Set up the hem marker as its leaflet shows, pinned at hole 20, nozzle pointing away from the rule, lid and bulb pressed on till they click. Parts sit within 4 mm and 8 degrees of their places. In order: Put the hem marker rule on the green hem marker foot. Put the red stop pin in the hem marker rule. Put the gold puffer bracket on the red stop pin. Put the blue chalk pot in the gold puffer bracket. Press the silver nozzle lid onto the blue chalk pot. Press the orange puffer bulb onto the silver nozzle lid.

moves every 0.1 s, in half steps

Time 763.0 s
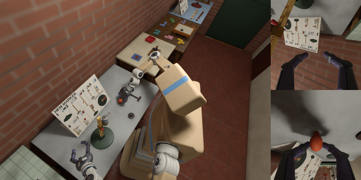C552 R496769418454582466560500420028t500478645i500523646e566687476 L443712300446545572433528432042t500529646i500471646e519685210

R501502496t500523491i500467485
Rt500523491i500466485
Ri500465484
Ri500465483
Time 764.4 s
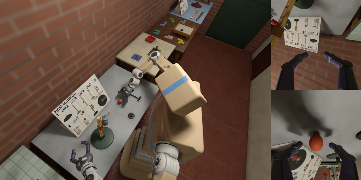C552 R496769418454582466560500420076t500454646i500546646e565687476 L443712300446545572433528432042t500529646i500471646e519685210

Rt500500501
hold
R502500500
R506496503
R509490505
R513482510
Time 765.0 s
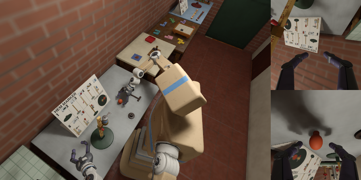C552 R497767419454582466560500420075t500454646i500546646e566686476 L443712300446545572433528432042t500529646i500471646e519685210

R516474514
R521470513
R520470515
R517476512
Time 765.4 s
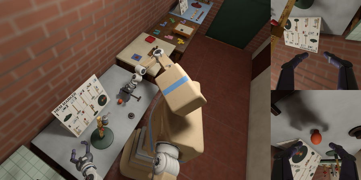C552 R501761422454582466560501420075t500454646i500546646e572682479 L443712300446545572433528432042t500529646i500471646e519685210

R513482510
R507490505
hold
hold
R500504498i500498500
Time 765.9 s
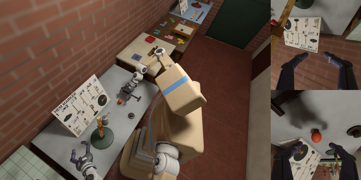C552 R502759423454582466560501420075t500454646i500546646e574680479 L443712300446545572433528432042t500529646i500471646e519685210

R497510494t500504500i500495500
R493520491i500495500
R487528488498500500500t500504500i500495501
R484534484t500504500i500495501
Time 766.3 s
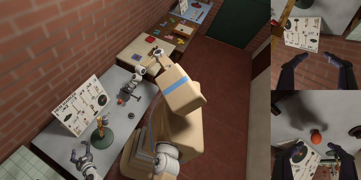C552 R500762421454582465560500420067t500458646i500541647e571683478 L443712300446545571433528432042t500529646i500471646e519685210

R484534484t500504500i500495500
R485530488t500505500i500495500
R489522493t500505500i500495500
R495516493t500505500i500495500
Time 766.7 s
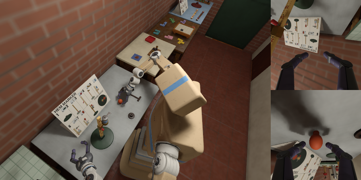C552 R496768418454582465560499420055t500463646i500535647e566687476 L443712300446545571433528432042t500529646i500471646e519685210

Rt500505500i500495500
R500504498t500505500i500494500
Rt500505500i500494500
Rt500506500i500494500
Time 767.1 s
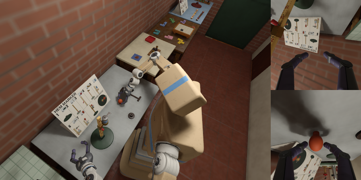C552 R496769418454582465560500420043t500470646i500529647e566687476 L443712300446545572433528432042t500529646i500471646e519685210

Rt500506500i500494500
Rt500506500i500494500
Rt500504499i500494498
Rt500512496i500481494
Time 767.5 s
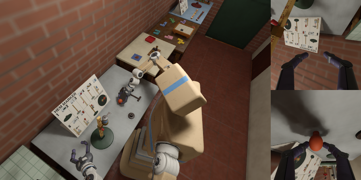C552 R496769418454582465560500420034t500474647i500525647e566687476 L443712300446545572433528432042t500529646i500471646e519685210

Rt500520492i500470487
Rt500524490i500466484
Rt500525490i500465484
Ri500466484
Rt500524490i500466483
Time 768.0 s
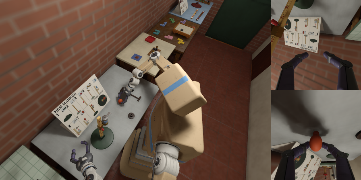C552 R496769418454582465560500420027t500478645i500521646e566687476 L443712300446545572433528432042t500529646i500471646e519685210

Rt500524490i500465483
hold
R502498500
R502482500
R502462498
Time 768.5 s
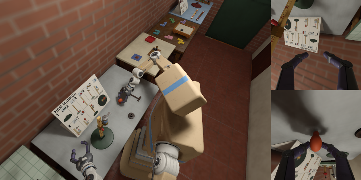C552 R496766418454582465560500420026t500478645i500520646e566687476 L443712300446545572433528432042t500529646i500471646e519685210

R499444492500498500500
R494428481500496500500e483460504
R487416458498492500500
R482408437498490502500
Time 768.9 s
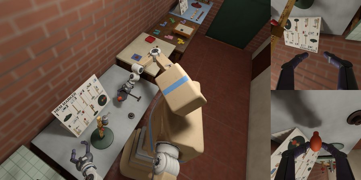C552 R494750411455581463563499423026t500478645i500520646e563680477 L443712300446545571433528432042t500529646i500471646e519685210

R479410429498490502500
R477414425498490502500
R476416420496490501500
R476418418496488501500
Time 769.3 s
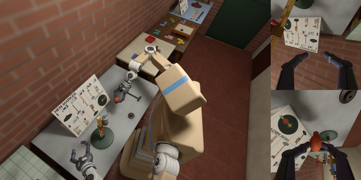C552 R489731395457580458569499427026t500478645i500520646e549672471 L443712300446545571433528432042t500529646i500471646e519685210

R476420418498488502500e429444455
R476418416498488502500
R476418418496488501500
R476418418496488501500
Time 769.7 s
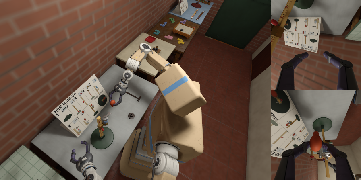C552 R483713377460578452575498434026t500478645i500520646e535661460 L443712300446545571433528432042t500529646i500471646e519685210

R476420418496488501500
R476418416496490503500
R476422416496490503500
R476430416496490501500
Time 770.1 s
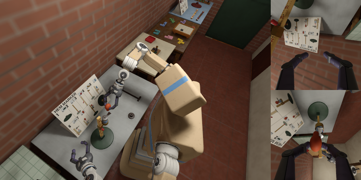C552 R477696359463577447580497440026t500478645i500520646e526650446 L443712300446545571433528432042t500529646i500471646e519685210

R479458429496492501500
R485490446498494502500
R492516471
R499530490498500502500
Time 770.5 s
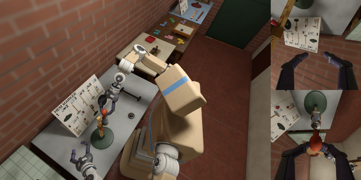C552 R474694348465576445582497443026t500478645i500521646e521647435 L443712300446545572433528432042t500529646i500471646e519685210

R502524500498500502500
hold
hold
hold
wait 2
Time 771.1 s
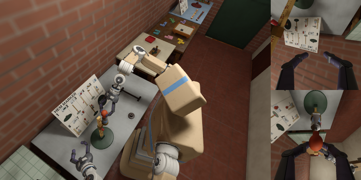C552 R474696348465575445582497443029t500477646i500522646e521649436 L443712300446544572433528432042t500529646i500471646e519685210

R503502504
hold
hold
hold
R504502501502500498500
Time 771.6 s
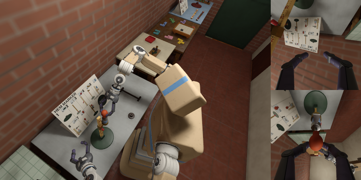C552 R474696349465575445582497443030t500476646i500523647e521650436 L443712300446544572433528432042t500529646i500471646e519685210

R504504501502500496500
R502506500504500497500
R500508500504500497500e498486486
R500508500504500497500
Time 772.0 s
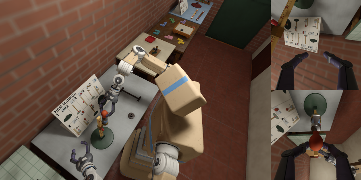C552 R474697348467578447582496443030t500476646i500523647e521648434 L443712300446544572433528432042t500529646i500471646e519685210

R502510500
R504510501
R504510502
R502510502
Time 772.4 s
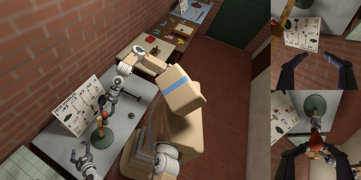C552 R474699348468579448582496443030t500476646i500523647e520648433 L443712300446545572433528432042t500529646i500471646e519685210

R502510500
R504510501i500462481
R504512502
R502510502
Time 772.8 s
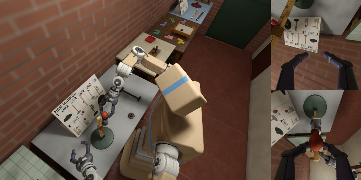C552 R474701348467579448582496443030t500476646i500523647e520649433 L443712300446544572433528432042t500529646i500471646e519685210

hold
R504500501
hold
hold
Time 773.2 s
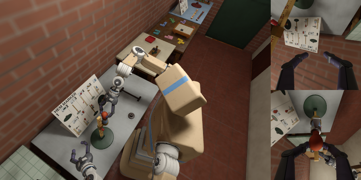C552 R474701348468579448582496443030t500476646i500523647e520649433 L443712300446545572433528432042t500529646i500471646e519685210

R502502502
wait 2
R504506502t500530486i500457476
R504510501t500531485i500456474
R504514501
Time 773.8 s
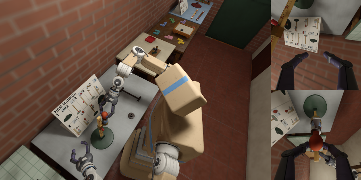C552 R474701348467579448582496443030t500476646i500523647e520650433 L443712300446544572433528432042t500529646i500471646e519685210

R504518501
R504520502500500498500
R504524502
hold
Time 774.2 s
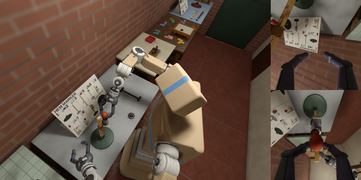C552 R474702348467578447582496443030t500477645i500524646e520651434 L443712300446544572433528432042t500529646i500471646e519685210

hold
R504520501
hold
hold
R504512501
